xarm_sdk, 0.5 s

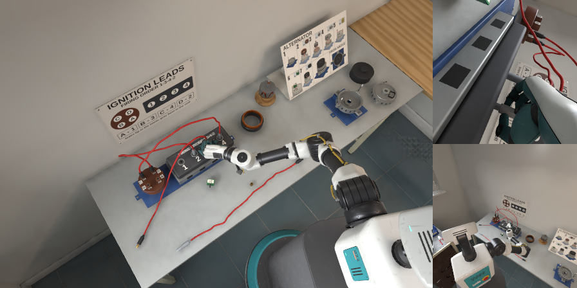R 400 -624 110, 20 -92 -34, 98 21 0, 3, tips 17 34 106, 18 58 108, 6 45 63, -10 43 56, -22 42 51. Base. Camera 461 -12 1374, -8 -42 -90, -98 19 -1
arm.set_servo_cartesian([399.5, -624.0, 110.4, 179.2, 70.1, 101.4])
arm.set_gripper_position(24)
arm.move_thumb(17.3, 33.8, 105.8)
arm.move_index(18.2, 58.2, 108.0)
arm.move_middle(6.3, 44.9, 62.7)
arm.move_ring(-10.2, 43.2, 55.7)
arm.move_little(-21.9, 41.8, 50.6)
base.move(0.0, 0.0, 0.0)

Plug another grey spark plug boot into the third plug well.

arm.set_servo_cartesian([396.5, -622.4, 80.3, 179.2, 69.6, 101.3])
arm.set_gripper_position(0)
arm.move_thumb(19.8, 52.8, 94.7)
arm.move_index(22.3, 39.2, 94.9)
arm.move_middle(6.3, 44.9, 62.6)
arm.move_ring(-10.6, 42.8, 55.3)
arm.move_little(-21.5, 41.7, 50.5)
base.move(-0.2, 0.1, 0.0)
